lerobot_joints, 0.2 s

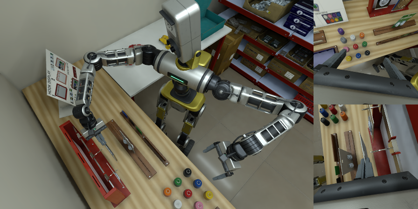R joints 98 46 -105 81 -61 60 -47, 546 -175 233, 14 48 -86, 96 -27 0, 1. L joints 37 100 -25 121 -67 67 -20, 377 333 328, 36 -36 -86, -71 -71 0, 110. Torso joints 473. Base. Camera 688 245 1147, -45 -29 -84, -55 84 1
{"right_j1.pos": 97.7, "right_j2.pos": 45.5, "right_j3.pos": -104.5, "right_j4.pos": 81.3, "right_j5.pos": -61.4, "right_j6.pos": 59.6, "right_j7.pos": -46.9, "right_grip.pos": 1, "left_j1.pos": 36.8, "left_j2.pos": 100.3, "left_j3.pos": -25.2, "left_j4.pos": 121.0, "left_j5.pos": -66.6, "left_j6.pos": 67.3, "left_j7.pos": -20.0, "left_grip.pos": 100, "t1.pos": 472.8, "forward.pos": 0.0, "left.pos": 0.0, "turn_left.pos": 0.0}

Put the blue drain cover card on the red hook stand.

{"right_j1.pos": 97.3, "right_j2.pos": 44.7, "right_j3.pos": -104.1, "right_j4.pos": 78.8, "right_j5.pos": -60.8, "right_j6.pos": 60.5, "right_j7.pos": -48.3, "right_grip.pos": 0, "left_j1.pos": 36.8, "left_j2.pos": 100.3, "left_j3.pos": -25.1, "left_j4.pos": 121.0, "left_j5.pos": -66.5, "left_j6.pos": 67.4, "left_j7.pos": -20.0, "left_grip.pos": 100, "t1.pos": 472.9, "forward.pos": 0.0, "left.pos": 0.0, "turn_left.pos": 0.0}
